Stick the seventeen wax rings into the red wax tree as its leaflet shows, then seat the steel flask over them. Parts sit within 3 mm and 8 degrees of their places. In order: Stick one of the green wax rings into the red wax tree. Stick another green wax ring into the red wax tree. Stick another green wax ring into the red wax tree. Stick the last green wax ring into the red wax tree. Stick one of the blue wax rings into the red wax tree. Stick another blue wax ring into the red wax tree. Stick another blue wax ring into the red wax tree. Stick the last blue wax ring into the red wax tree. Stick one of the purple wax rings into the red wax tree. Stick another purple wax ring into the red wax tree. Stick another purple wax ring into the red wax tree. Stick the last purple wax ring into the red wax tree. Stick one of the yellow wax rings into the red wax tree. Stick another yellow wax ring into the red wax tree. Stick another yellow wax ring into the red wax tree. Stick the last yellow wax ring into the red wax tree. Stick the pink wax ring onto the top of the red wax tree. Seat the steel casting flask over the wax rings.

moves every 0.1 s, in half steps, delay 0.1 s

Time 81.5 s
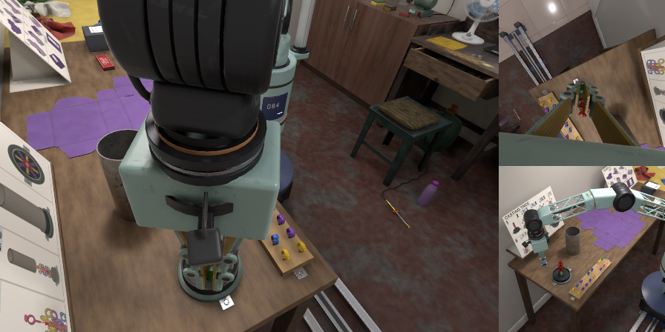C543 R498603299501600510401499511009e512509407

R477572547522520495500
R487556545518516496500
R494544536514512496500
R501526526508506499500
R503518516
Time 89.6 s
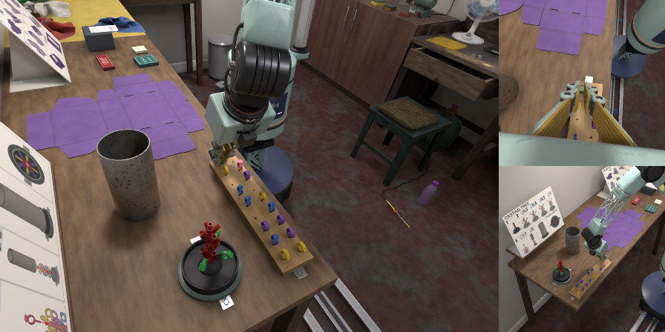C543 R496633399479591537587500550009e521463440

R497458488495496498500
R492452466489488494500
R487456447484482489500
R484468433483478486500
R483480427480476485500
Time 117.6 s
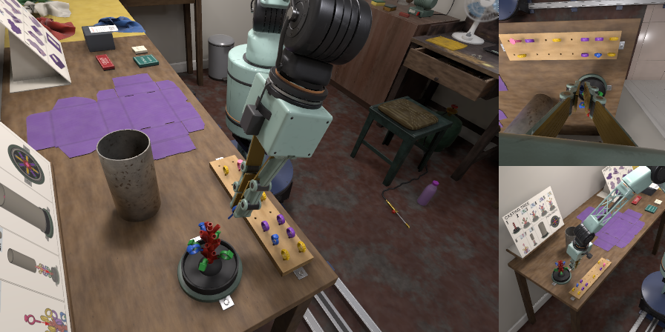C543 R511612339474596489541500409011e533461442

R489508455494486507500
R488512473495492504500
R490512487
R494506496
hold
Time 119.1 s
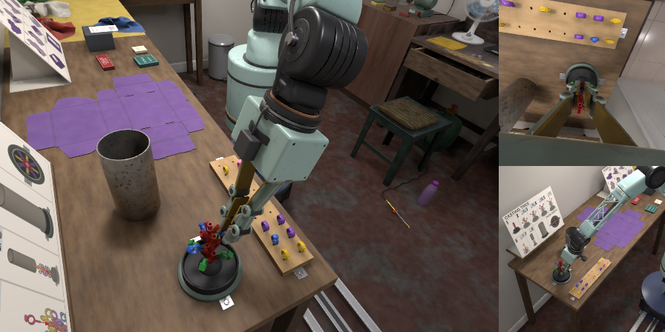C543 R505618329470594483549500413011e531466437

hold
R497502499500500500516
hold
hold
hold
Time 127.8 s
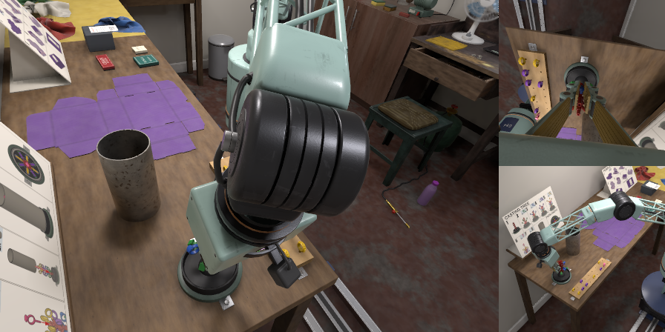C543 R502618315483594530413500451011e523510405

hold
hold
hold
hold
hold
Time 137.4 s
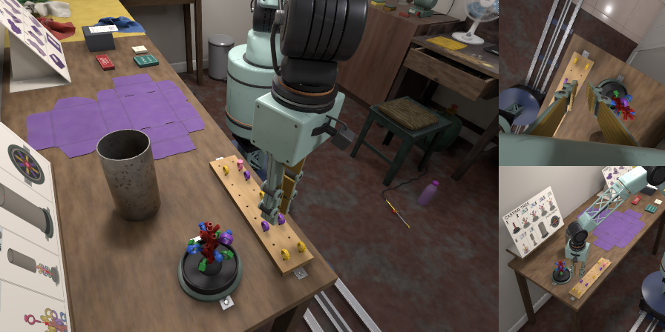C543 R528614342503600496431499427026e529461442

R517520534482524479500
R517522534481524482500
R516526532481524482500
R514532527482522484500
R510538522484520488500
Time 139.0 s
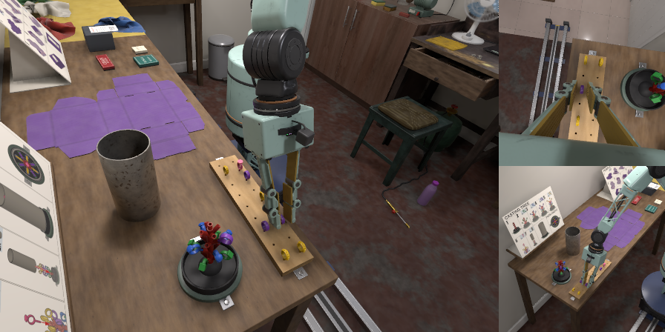C543 R534633353517594470413500451026e525457446

hold
hold
hold
R500492500
R500476500
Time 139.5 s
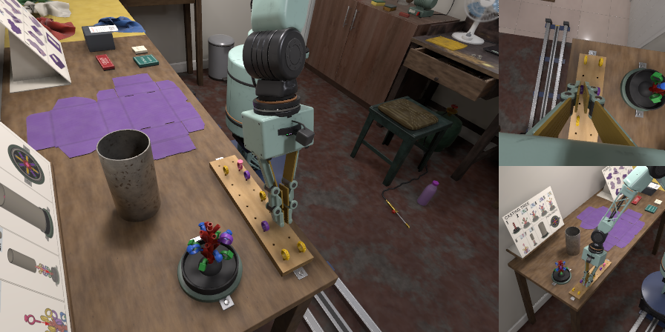C543 R534633353517594470413500451007e525457446

R497460499500494500500
R492452497503484503500
R488460497509474505500
R487474495510468507500
R489486494510466507500
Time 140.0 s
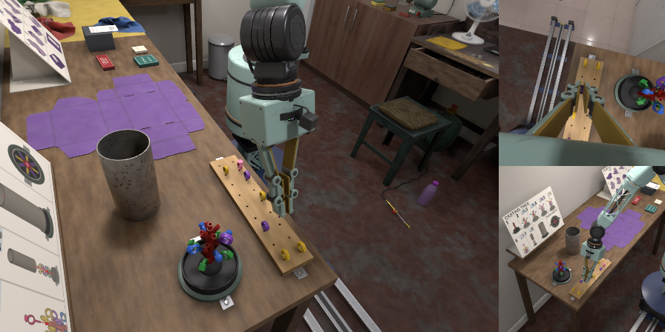C543 R532623353518595476421499439007e524454451

R489488496510464507500
R489488496508464509500
R489490496507464510500
R489492496507464512500
R488490497507464512500
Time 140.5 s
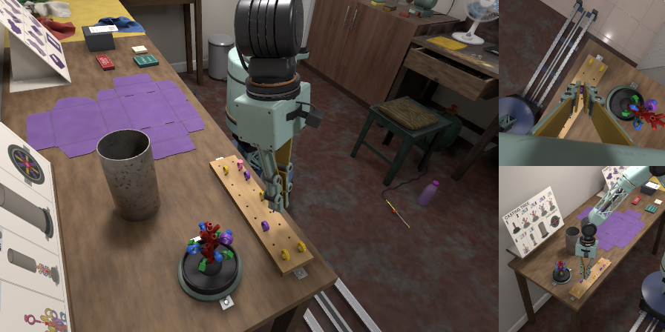C543 R529619351516598489446500416007e523457447

R487490495505466511500
R487490495503466512500
R488492497504464514500
R487492495504464514500
R487492495504466514500
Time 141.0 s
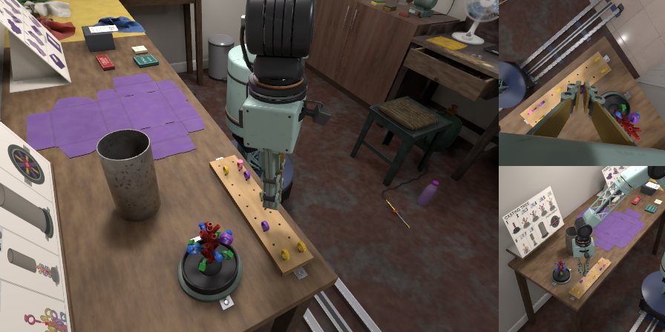C543 R526616350508600498478500402007e526459444

R487492495501466513500
R487492495499464513500
R487492495499464513500
R487492495499466513500
R485492496498466514500
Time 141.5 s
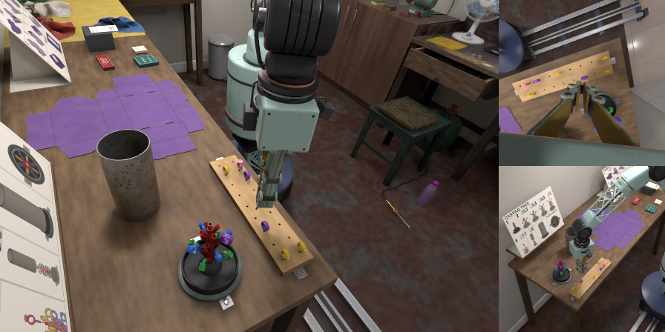C543 R522614349497600500512500401007e528459444

R484492494495464513500
R485492496495464513500
R487492495495466513500
R487492495495466513500
R486492493494464511500
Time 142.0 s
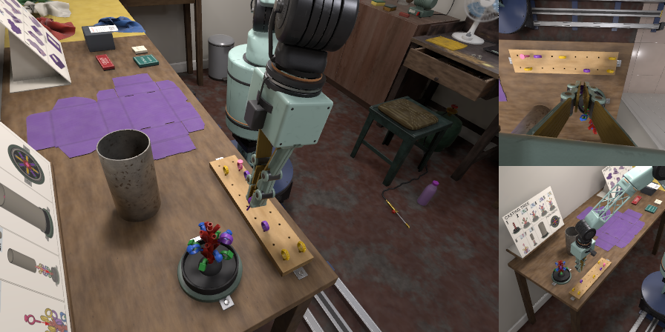C543 R518612347486599493545500411007e531456447

R486492493491464510500
R485492496491464510500
R485492496491466510500
R484492494491466508500
R486492493491464508500
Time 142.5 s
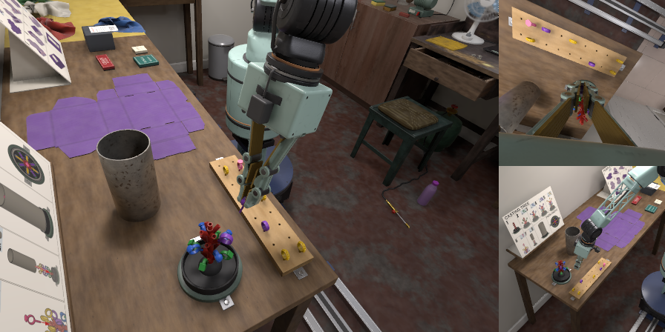C543 R513610346482596480573500431007e530452453

R487494495490464507500
R487494495490466507500
R478490490489466505500
R467488484488466503500
R458488479490470502500
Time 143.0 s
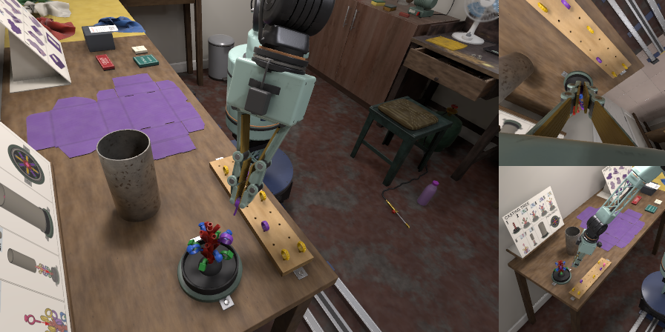C543 R509608343484593466592500460007e526448458

R457494473492478501500
R466502473495488502500
R480510480
R494510487
R498504495498500501500
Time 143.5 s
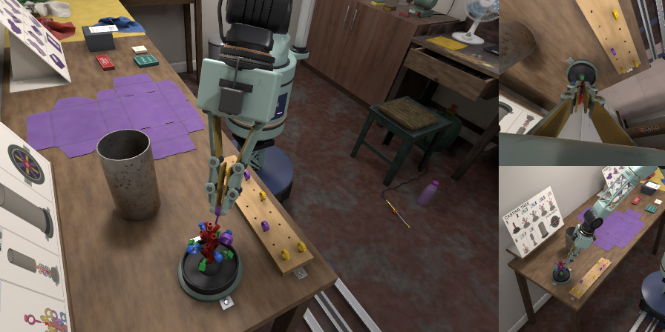C543 R500608338489591460596500473007e521450456

hold
hold
hold
R499504498
R499508494
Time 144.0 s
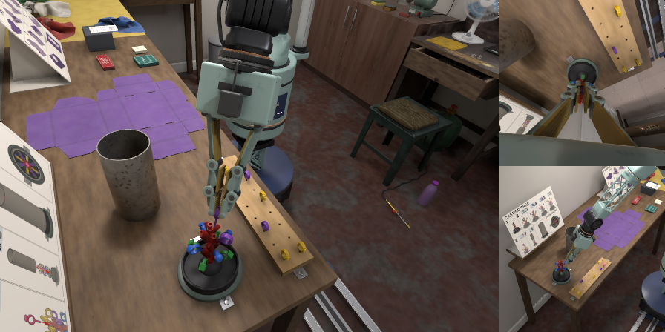C543 R500608337489590459596500473007e520450456

R499510492
R499510492498500501500
R498512490
R496516486
hold
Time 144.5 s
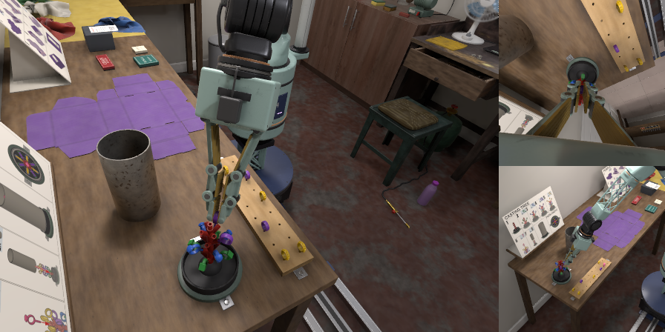C543 R500611335488590458596500473007e520452453

hold
hold
R498506496500500500519
hold
hold
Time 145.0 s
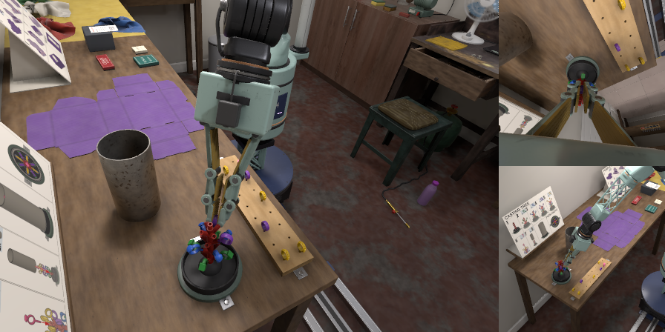C543 R500611334488590458596500473007e520452453

R499504498
hold
hold
R502496505
R505486515
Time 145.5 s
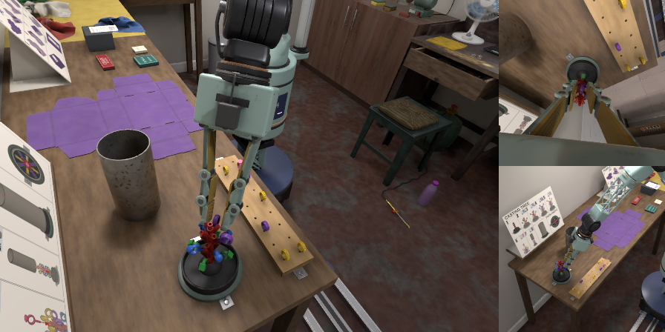C543 R499612334488590458596500473026e520452453

R507474525
R509468531
R521476532504506498500
R533494531507516497500
R533506520512526497500
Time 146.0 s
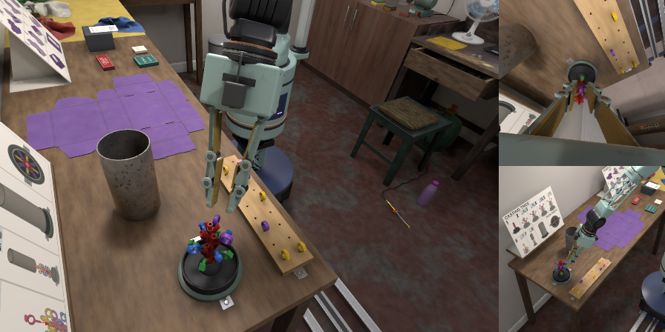C543 R503606342488590459595499470026e523447460

R521508513515532495500
R513508505515534494500
R511506504515536494500
R511506504514536492500
R510508502513534490500
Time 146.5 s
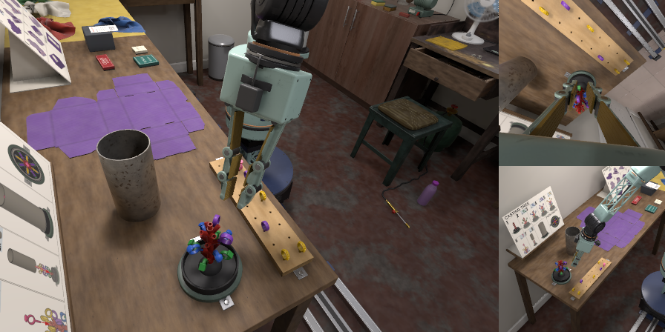C543 R508607345483595475581500442026e528450455

R510508502511534491500
R512508501511534491500
R511508504510534489500
R511506504510534487500
R511506504508534488500
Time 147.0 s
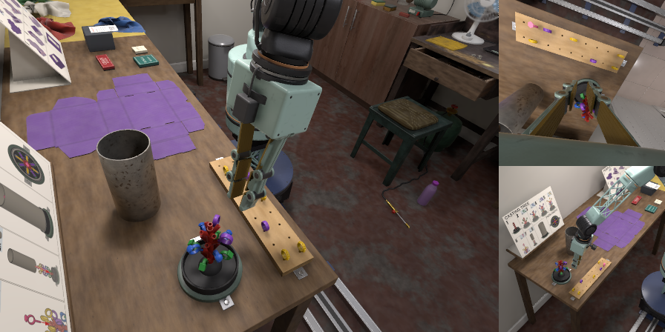C543 R511609346486599490558500418026e527456448

R510510502507534486500
R510508502507534486500
R510506502506534484500
R510508502504534485500
R508508503504536485500
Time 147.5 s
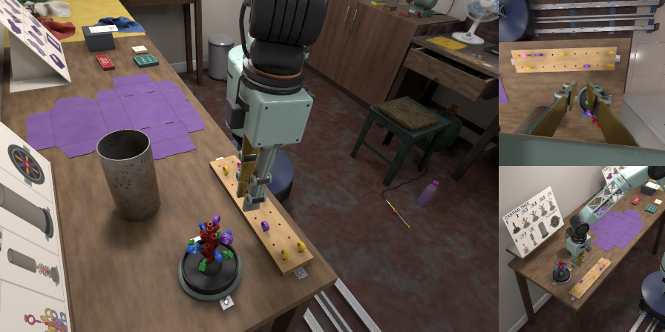C543 R514611347497600499528500404026e524459444

R512508501502536484500
R510508502502534484500
R508506503500534485500
R508508503499534483500
R510508502497534484500
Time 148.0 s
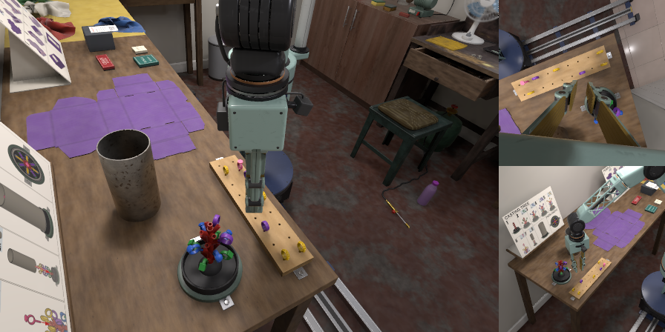C543 R517613347510599499494500400026e519460443

R509508500497534484500
R508506503497534484500
R507508501495534485500
R510508502494534485500
R508508503492534486500
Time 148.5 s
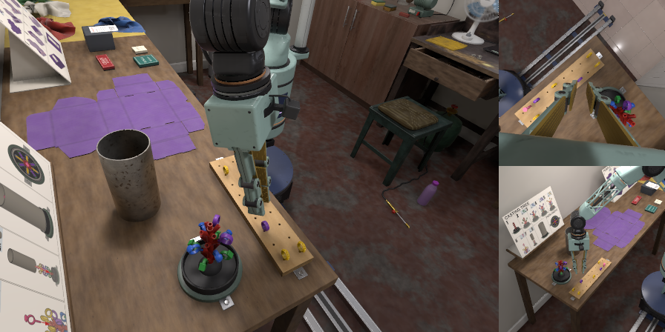C543 R520616347523597491461500408026e515458446

R506508504492536486500
R507510501492534486500
R509508500490534487500
R507508501489534490500
R506508504489534490500
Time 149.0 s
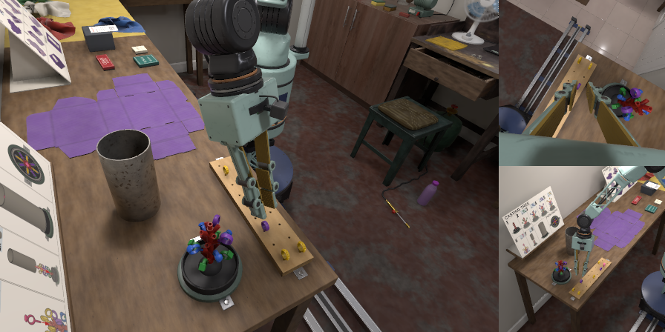C543 R522618348528592474433500426026e513455451

R505512502489534490500
R507516501490530491500
R510526502490524493500
R510534502494520496500
R505542502495512498500
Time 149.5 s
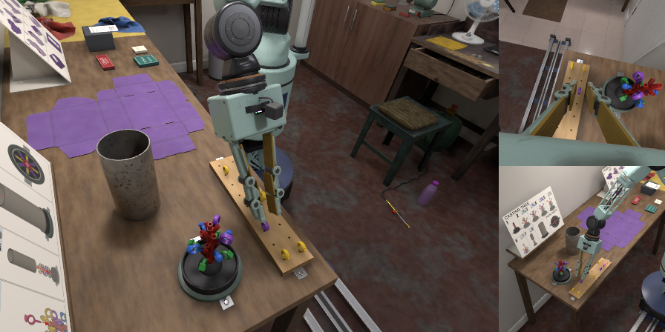C543 R524624348526587458415500447026e514454451

R503548503
R500540500500500500500
R502524499
R500512500
hold
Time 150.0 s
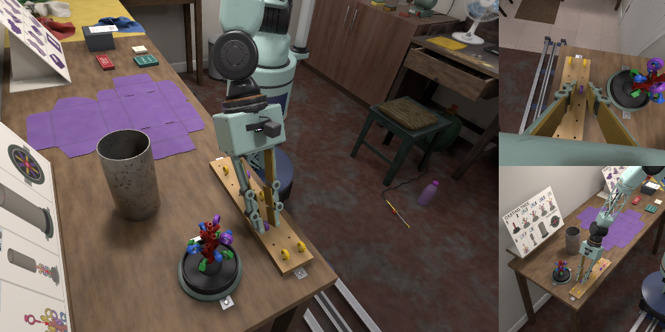C543 R524633348525586456413500451026e514459445

R501500502
hold
R500500500500500500474
hold
hold
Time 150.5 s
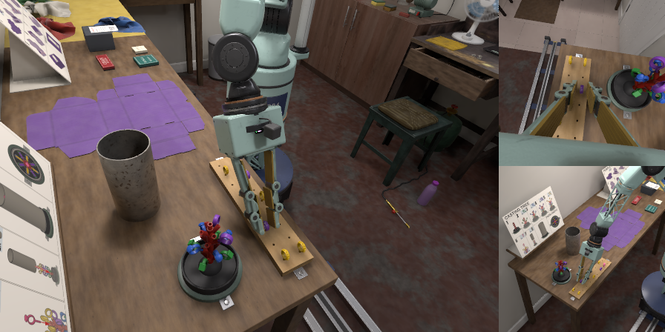C543 R524633349525586456413500450026e514459445

hold
hold
hold
R500498500
R500486500
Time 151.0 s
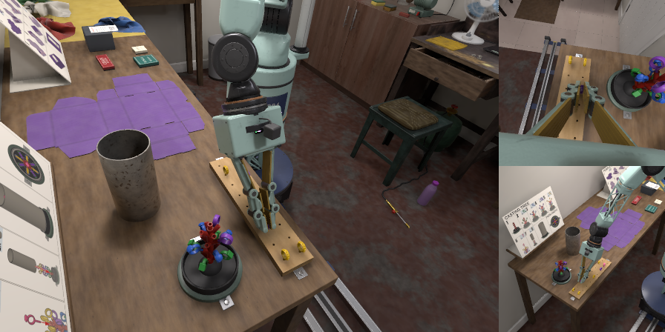C543 R524633349525586456413500450007e514459446

R500470500
R500460500503504501500
R501460497508508503500
R500462496509510505500
R497462493510510507500
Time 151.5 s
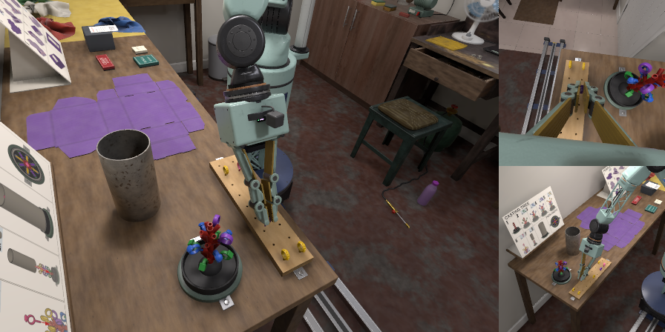C543 R524624348522588458411501454007e517453452

R496464491509510505500
R495468489511510504500
R494470487511510504500
R494466485511510506500
R492468482511512506500
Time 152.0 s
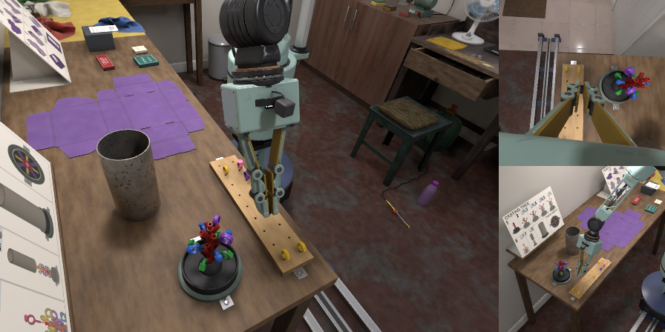C543 R523615345515592465407501462007e521450455

R489466470513516505500
R485460461516518506500
R480460450520520506500
R473466438523524507500
R469474429525526507500
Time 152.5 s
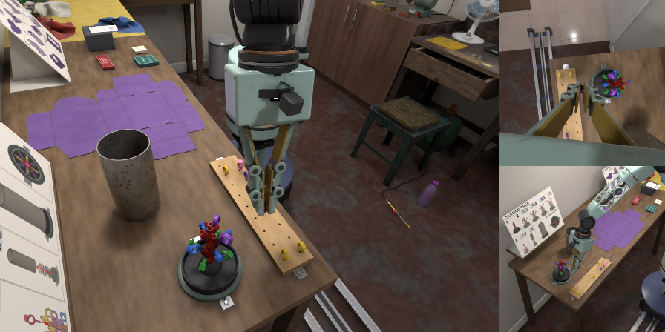C543 R519604335506597478402501478007e523456448

R469480424524524505500
R470486426521524504500
R469492430521524502500
R467494436518522501500
R467500445517518499500
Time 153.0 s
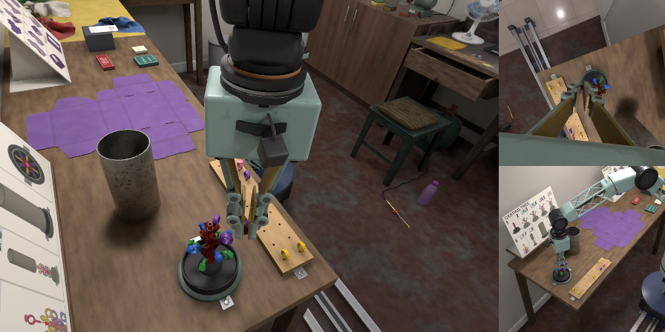C543 R510598316500600501400500502007e520479425

R466504454517516499500
R461510465517518499500
R447526484520520496500
R443538505522520495500
R459544520517516495500
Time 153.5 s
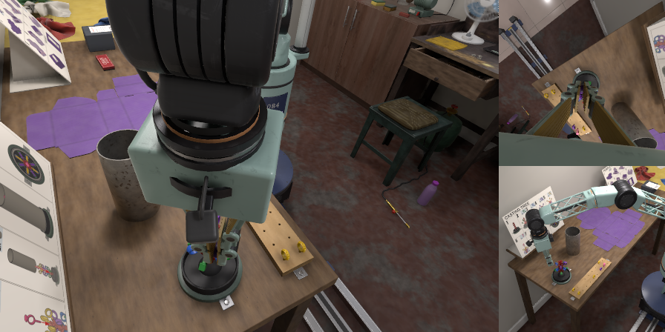C543 R497600307503598518402499520007e510508408

R483538525512510497500
R496526521
R503516512502502499500
R502506505
R501502502
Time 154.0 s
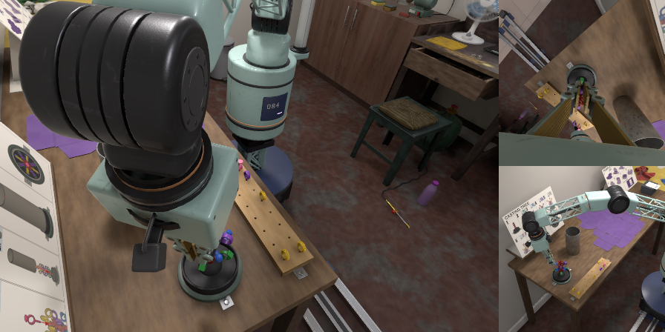C543 R493608312507597525404500527007e508510407

hold
hold
R501502502
R502506505
R501508508
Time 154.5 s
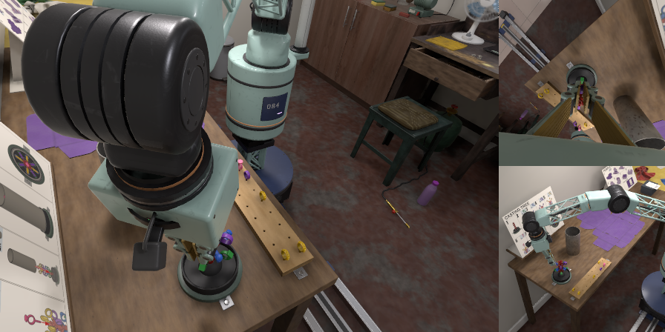C543 R494608313507597525404500527007e508509407

R501508508
R502510510
R505510511
R503506507
hold
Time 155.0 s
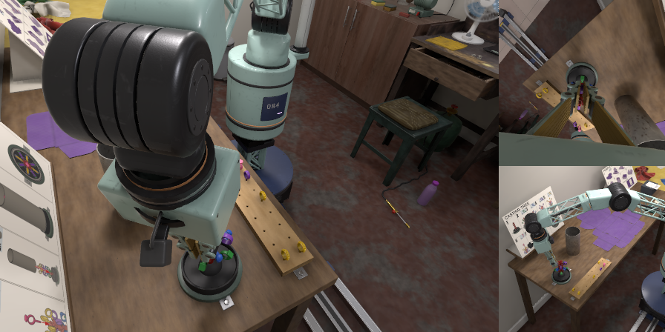C543 R494610315507597524404500527007e508505409

hold
R502504504504500498519
hold
hold
hold
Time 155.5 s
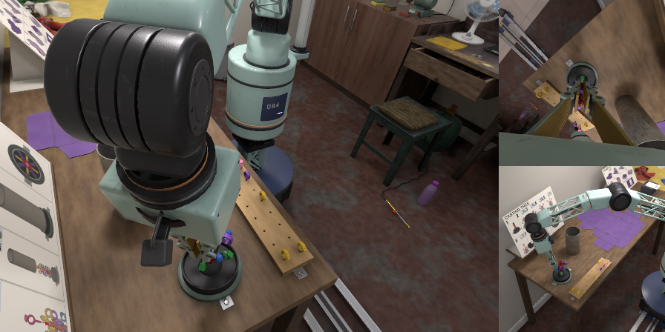C543 R494611316507597525404500527020e508506409

hold
hold
R498494495
R495484485
R493476475
